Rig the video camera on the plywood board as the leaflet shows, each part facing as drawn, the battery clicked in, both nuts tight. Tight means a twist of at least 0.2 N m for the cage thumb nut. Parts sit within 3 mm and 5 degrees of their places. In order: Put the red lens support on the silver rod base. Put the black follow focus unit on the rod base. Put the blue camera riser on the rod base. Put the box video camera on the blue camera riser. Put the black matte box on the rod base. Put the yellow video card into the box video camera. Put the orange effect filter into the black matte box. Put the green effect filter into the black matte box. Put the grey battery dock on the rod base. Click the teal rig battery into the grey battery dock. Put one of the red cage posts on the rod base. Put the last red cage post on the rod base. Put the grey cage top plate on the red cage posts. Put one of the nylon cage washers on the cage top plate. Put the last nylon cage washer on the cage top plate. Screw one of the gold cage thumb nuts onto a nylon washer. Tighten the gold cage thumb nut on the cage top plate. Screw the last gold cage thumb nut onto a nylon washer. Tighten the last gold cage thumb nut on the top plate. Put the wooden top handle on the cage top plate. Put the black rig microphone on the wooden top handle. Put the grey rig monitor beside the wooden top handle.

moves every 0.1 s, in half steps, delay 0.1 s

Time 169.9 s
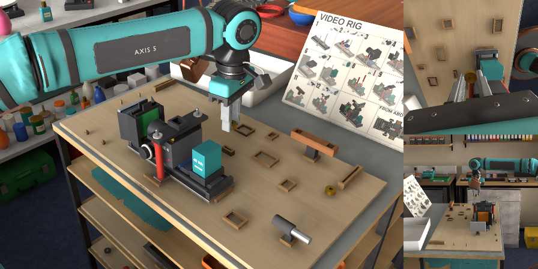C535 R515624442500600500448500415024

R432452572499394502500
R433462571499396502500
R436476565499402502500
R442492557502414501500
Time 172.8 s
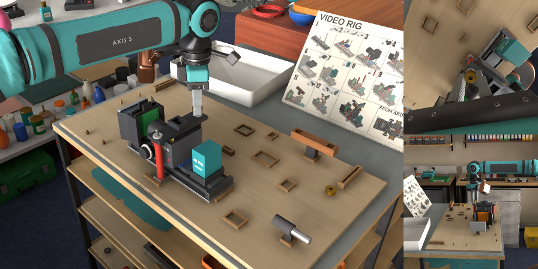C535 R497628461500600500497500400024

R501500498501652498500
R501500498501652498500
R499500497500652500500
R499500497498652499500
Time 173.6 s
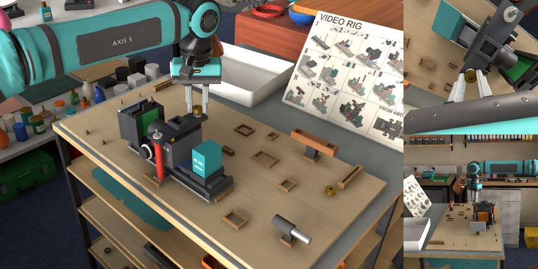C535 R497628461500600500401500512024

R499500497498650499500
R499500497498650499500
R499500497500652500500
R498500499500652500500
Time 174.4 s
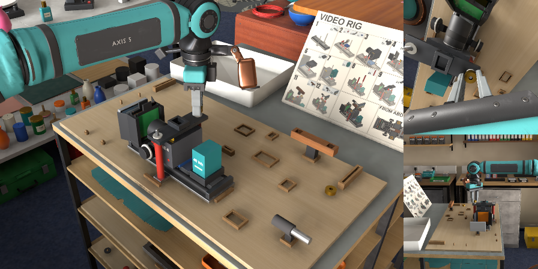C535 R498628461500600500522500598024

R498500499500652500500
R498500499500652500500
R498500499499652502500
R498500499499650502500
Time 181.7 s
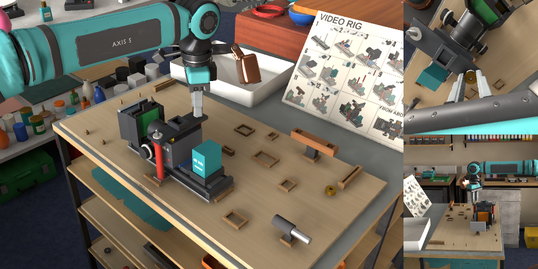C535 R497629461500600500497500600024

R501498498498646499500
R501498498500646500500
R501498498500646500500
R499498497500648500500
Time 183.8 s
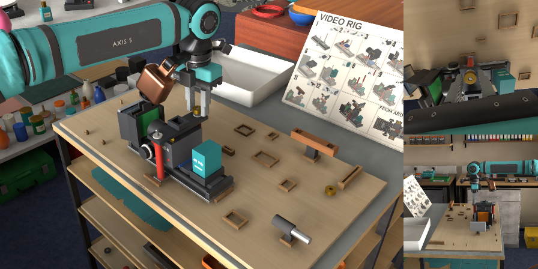C535 R498629461500600500578500438032

R498498499500380500500
R498498499500366500500
R498498499500362500500
R498498499500360500500
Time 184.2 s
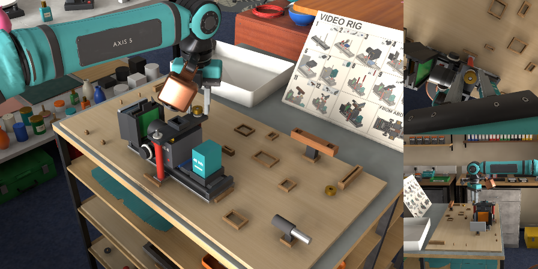C535 R498629461500600500600500495032

R496498498500360500500
R498498499501360498500
R496496498501362498500
R498496499501362498500
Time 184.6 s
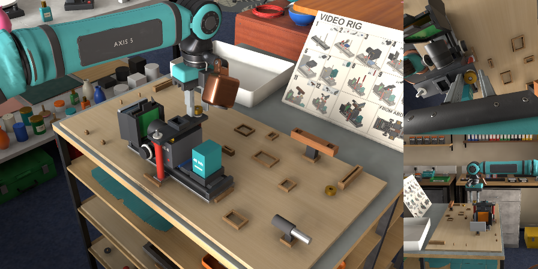C535 R498629461499600500575501567032

R496496498501362498500
R498498499501360498500
R498498499500360500500
R498498499500360500500
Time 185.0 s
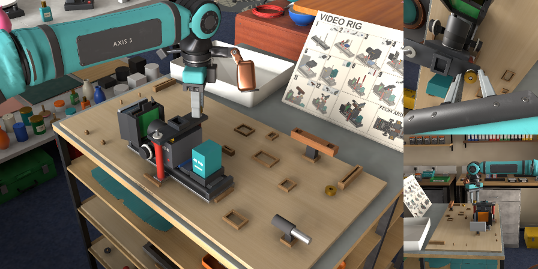C535 R498629461500600500507500600032

R498498499500360500500
R496498498502360501500
R496496498502362501500
R496496498502362501500
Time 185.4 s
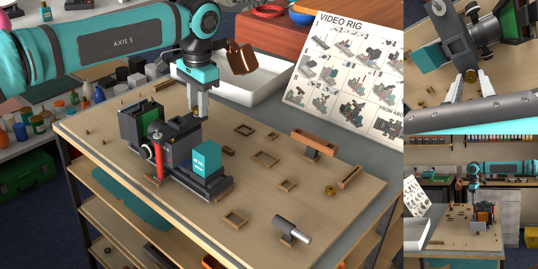C535 R498629461500600499428500569032

R498498499502362501500
R498498499502360501500
R498498499502360501500
R498498499500360500500
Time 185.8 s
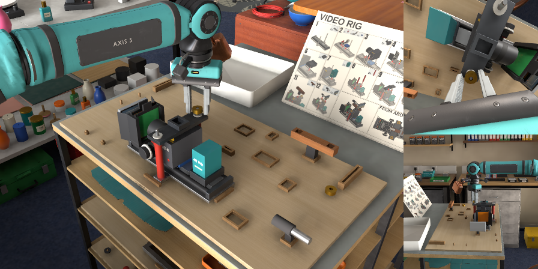C535 R498629461500600500400500509032

R498498499500362500500
R498498499500362500500
R498498499502362501500
R498496499502368501500
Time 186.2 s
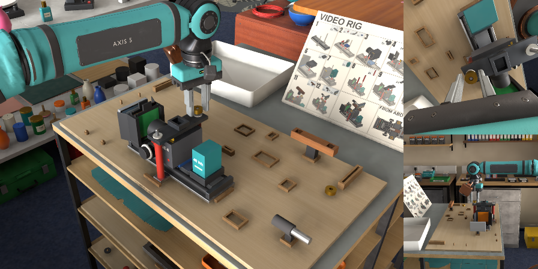C535 R498629461500600500422500437032

R496496498500402500500
hold
hold
R498498499500496500467
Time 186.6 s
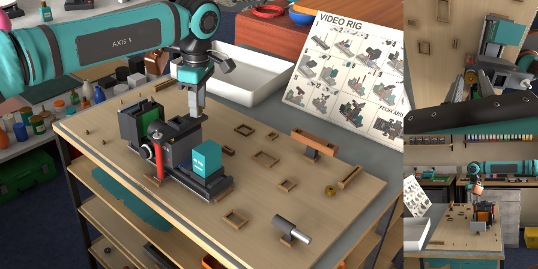C535 R498628461500600500463500407032

hold
hold
hold
R498498499500508500500
R498498499500546500500
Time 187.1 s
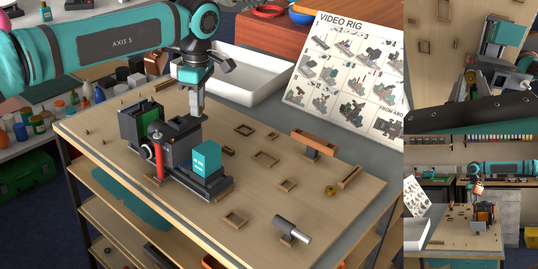C535 R498629461500600500464500407023

R498498499500592500500
R498498499500628500500
R498498499500646500500
R498498499500650500500
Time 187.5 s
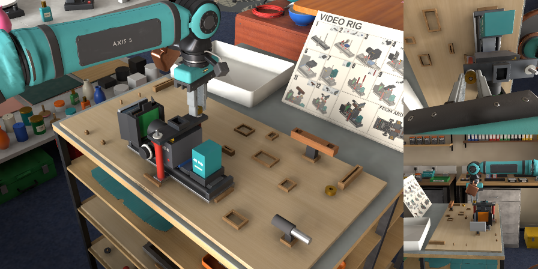C535 R498629461500600500432500427023

R498498499500650500500
R498498499500650500500
R498498499500650500500
R498498499500652500500
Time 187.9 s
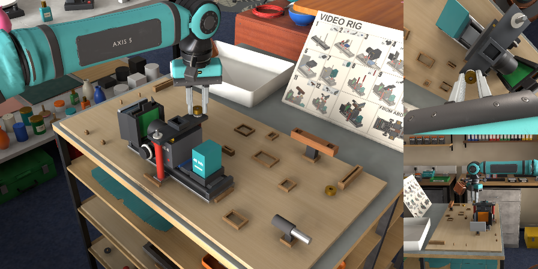C535 R497629461500600500401500511023

R498498499500652500500
R498498499500652500500
R500498500500650500500
R500498500500650500500
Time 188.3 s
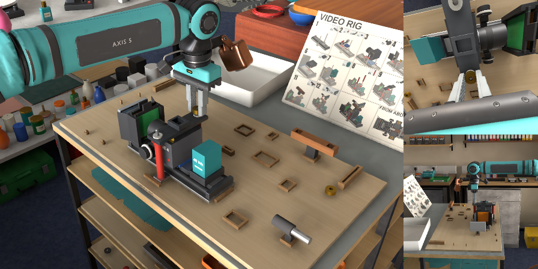C535 R497629461500600500434500575023

R500498500500650500500
R500498500500652500500
R500498500500652500500
R499498497500652500500
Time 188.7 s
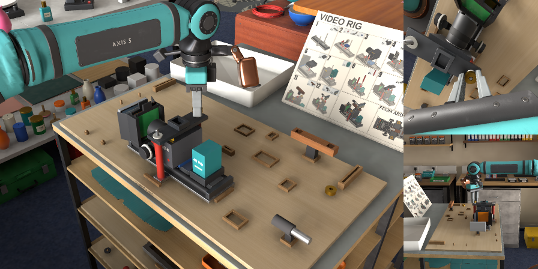C535 R497629461500600500511500599023

R499498497500650500500
R499498497499650502500
R499498497499650502500
R499498497499650502500
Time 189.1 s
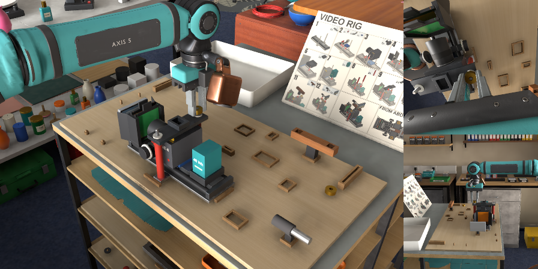C535 R497629461500600500581500558023

R499498497499652502500
R499498497499652502500
R499498497499644502500
R499498497500604500500
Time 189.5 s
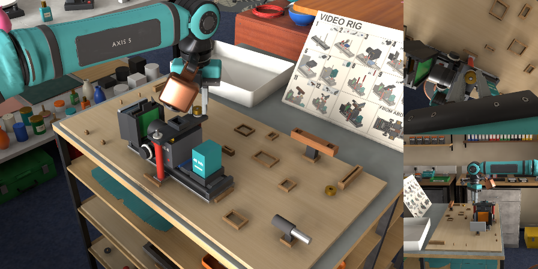C535 R497629461500600500595500468023

R498498499500558500500
hold
hold
hold
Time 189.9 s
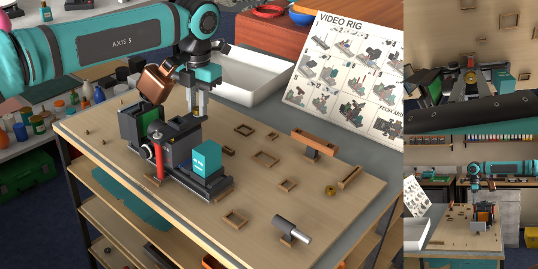C535 R498629461500600500578500438023

hold
R499498497500500500510
hold
hold
hold
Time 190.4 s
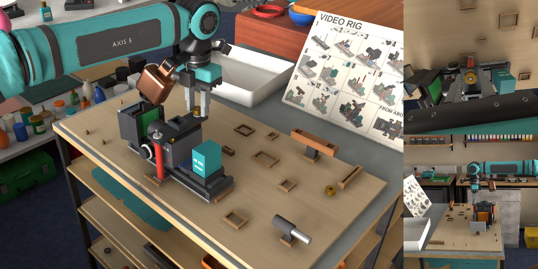C535 R498629461500600500578500437033

R496498498500476500500
R496498498500436500500
R498498499500394500500
R497496501500370500500
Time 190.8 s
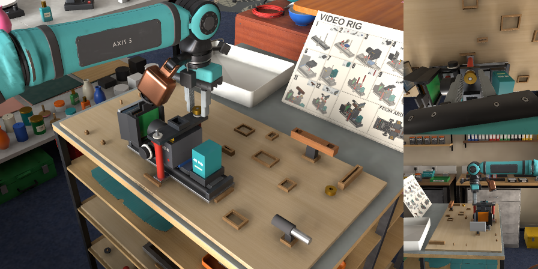C535 R498629461500600500584500446033

R497496501500360500500
R497496501500358500500
R496498498500358500500
R498498499500358500500
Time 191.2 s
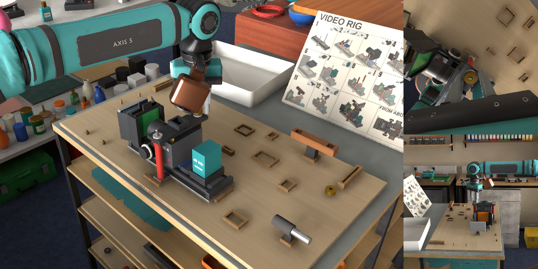C535 R498629461500600500599500517033

R496498498501360498500
R498498499501360498500
R496498498501360498500
R498498499500358500500
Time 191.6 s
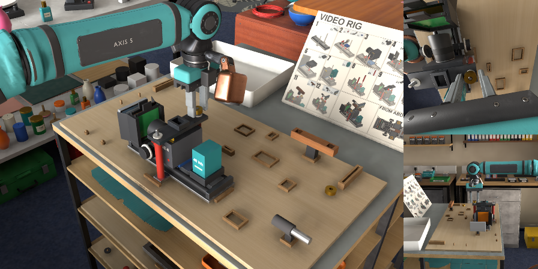C535 R498629461500600500558500581033

R498498499500358500500
R498496499500358500500
R496496498503358499500
R496496498503358499500
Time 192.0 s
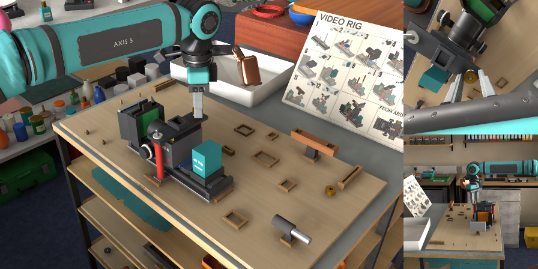C535 R498629461500600499484501599033

R496498498502358501500
R498498499500358500500
R498498499500360500500
R498498499502360501500
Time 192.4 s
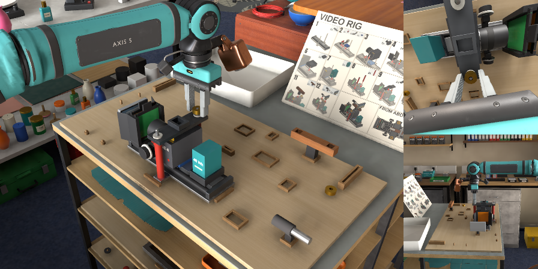C535 R497629461500600500418500558033

R498496499502360501500
R498498499502358501500
R498498499500358500500
R498498499500358500500
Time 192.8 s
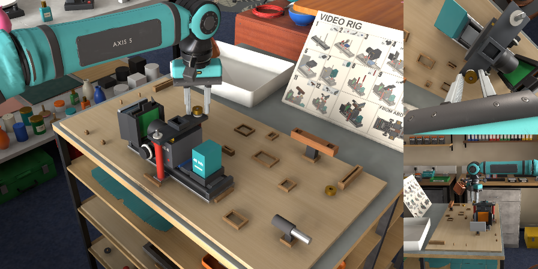C535 R498629461500600500401500484033

R496498498500382500500
R498498499500424500500
hold
hold
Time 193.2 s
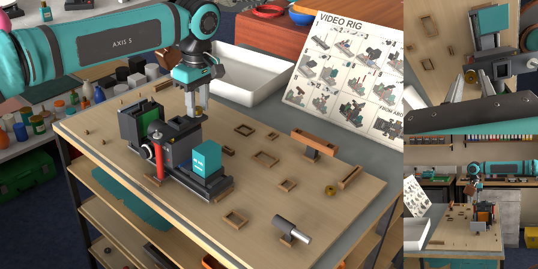C535 R497629461500600500434500425033

R498496499500498500467
hold
R498496499
hold
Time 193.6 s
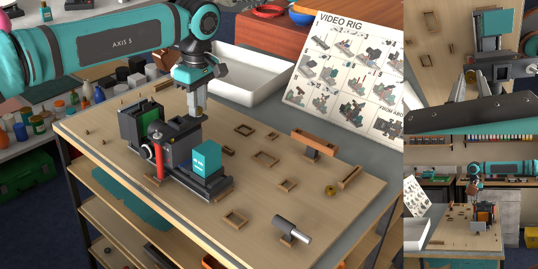C535 R498629461500600500438500422023

R498496499500524500500
R498496499500566500500
R498496499500606500500
R498496499500632500500
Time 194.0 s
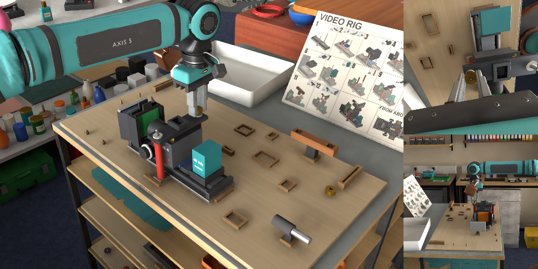C535 R498629461500600500425500434023

R498496499500640500500
R498496499500642500500
R498496499500642500500
R498496499500642500500
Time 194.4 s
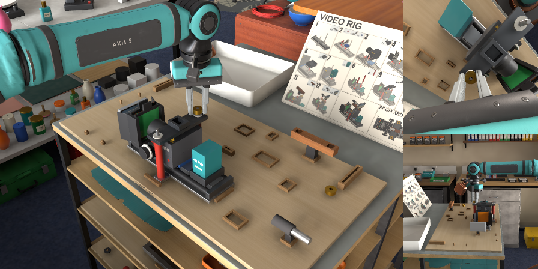C535 R497629461500600500400500494023

R498496499500642500500
R498496499500642500500
R500496500500644500500
R500496500500644500500
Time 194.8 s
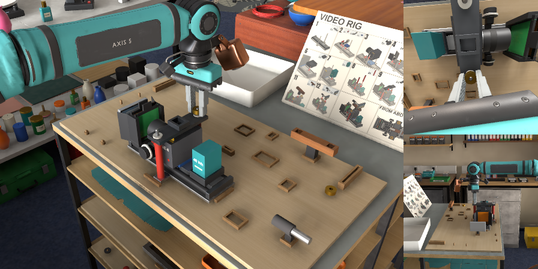C535 R497629461500600500425500566023

R500496500500644500500
R500496500500642500500
R500496500500642500500
R500496500500642500500
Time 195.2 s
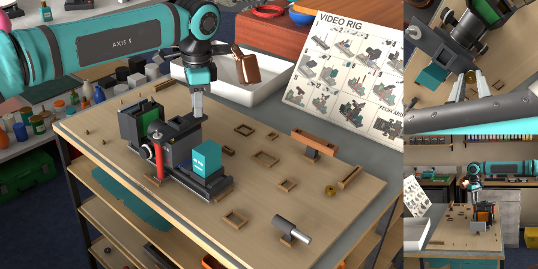C535 R497629461500600500494500600023

R501496498500644500500
R499496497500644500500
R499496497500644500500
R499496497500642500500
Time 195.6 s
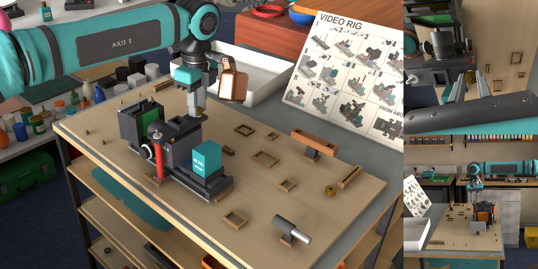C535 R497629461500600500567500574023

R499496497500642500500
R499496497500642500500
R499496497500642500500
R499496497500642500500
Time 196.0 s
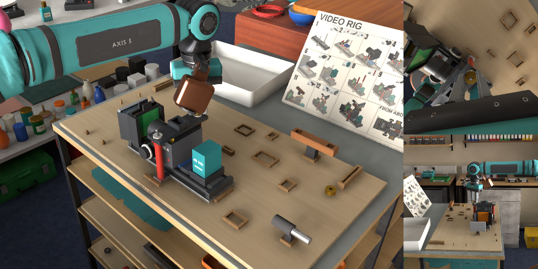C535 R497629461500600500600500506023

R499496497500620500500
R499496497500578500500
hold
hold
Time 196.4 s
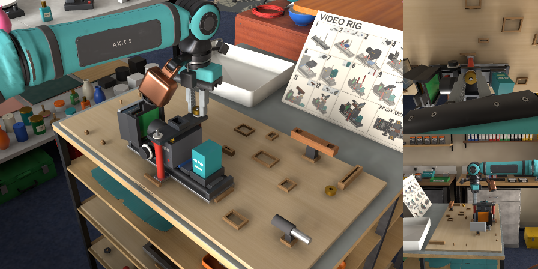C535 R498629461500600500581500442023

R498496499500504500500
hold
hold
hold
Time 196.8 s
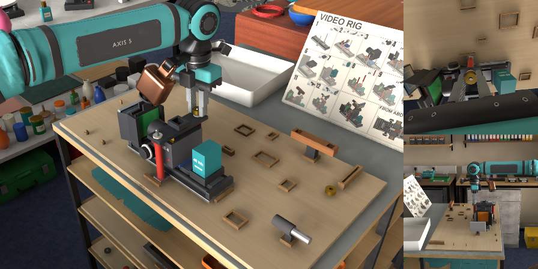C535 R498629461500600500578500437023

R499496497500500500510
hold
hold
hold
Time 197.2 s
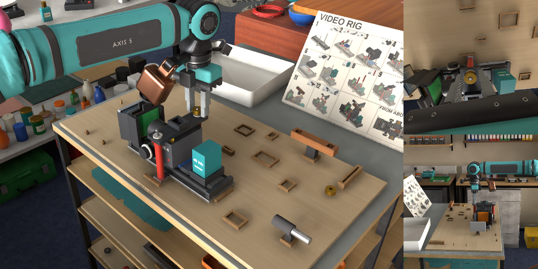C535 R498629461500600500578500437033

R496498500500492500500
R496498500500456500500
R496498498500414500500
R498498499500380500500
R498498499500364500500
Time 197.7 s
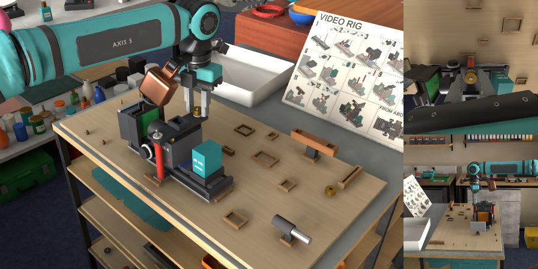C535 R497629461500600500588500452033

R498498499500360500500
R498498499500358500500
R498496499500358500500
R498496499501358498500
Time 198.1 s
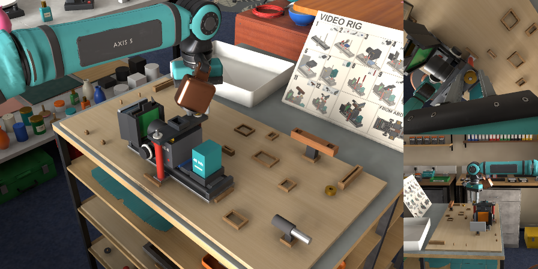C535 R498629461499600500594501535033

R496496498501358498500
R496498498501358498500
R496498498500358500500
R498498499500358500500
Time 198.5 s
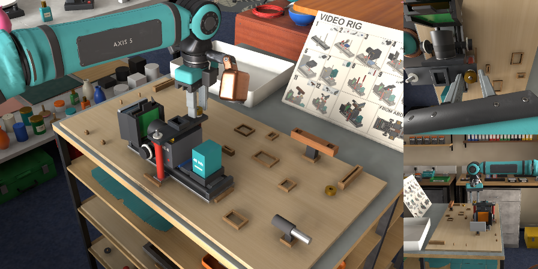C535 R498629461500600500550500587033

R498498499502360501500
R498498499503360499500
R498498499503360499500
R498498499501358498500
